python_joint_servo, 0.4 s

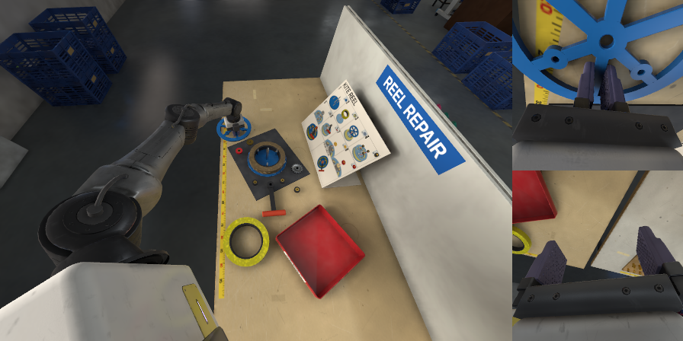R joints 104 72 -94 125 99 -95 53, 400 -340 361, 0 0 -100, 0 -100 0, 94. L joints 59 53 -88 35 99 -61 -131, 513 646 14, 0 0 -100, 94 -33 0, 12. Torso joints 410. Head 52 60. Camera 200 53 742, 30 39 -87, 79 -61 0
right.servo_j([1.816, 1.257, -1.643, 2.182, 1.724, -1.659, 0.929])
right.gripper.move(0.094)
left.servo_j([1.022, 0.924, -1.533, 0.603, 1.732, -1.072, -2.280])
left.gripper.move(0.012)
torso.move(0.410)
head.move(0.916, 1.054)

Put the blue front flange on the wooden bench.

left.servo_j([1.021, 0.930, -1.535, 0.615, 1.730, -1.070, -2.272])
left.gripper.move(0.036)
head.move(0.913, 1.053)
